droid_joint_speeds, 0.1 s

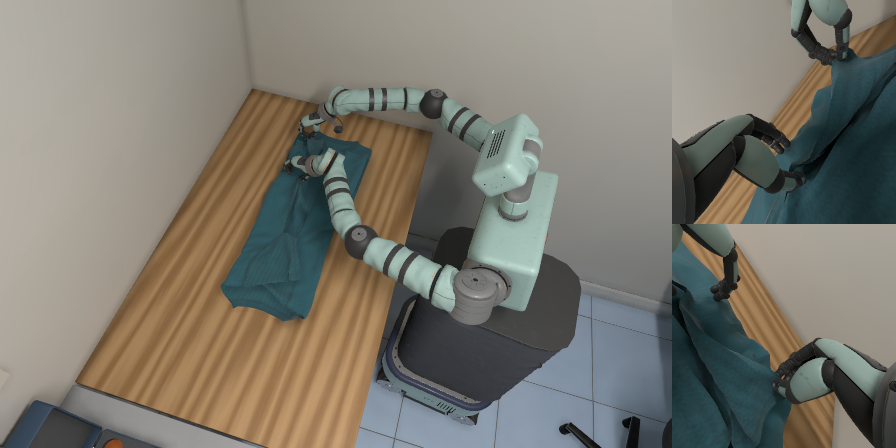R joints 88 51 -68 60 93 -58 27, 736 -232 899, 6 -4 -100, 95 32 4, 0, tips 13 37 102, 17 48 105, 3 46 104. L joints 93 12 -65 50 54 -69 78, 706 -78 879, 20 -3 -98, -97 14 -21, 37, tips 12 -15 104, 18 -64 105, 3 -64 105. Torso joints 176. Base. Camera 250 791 2061, 18 -52 -83, -91 -40 5

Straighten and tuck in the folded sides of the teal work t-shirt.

[0.00, 0.00, 0.00, 0.00, 0.00, 0.00, 0.00, 1.00, 0.000, 0.000, 0.000, 0.000, 0.000, 0.000, 0.000, 0.000, 0.000, 0.01, 0.13, 0.04, 0.29, -0.02, -0.18, 0.14, 0.55, 0.000, 0.000, 0.000, 0.000, 0.000, 0.000, 0.000, 0.000, 0.000, 0.000, 0.000, 0.000, 0.00]
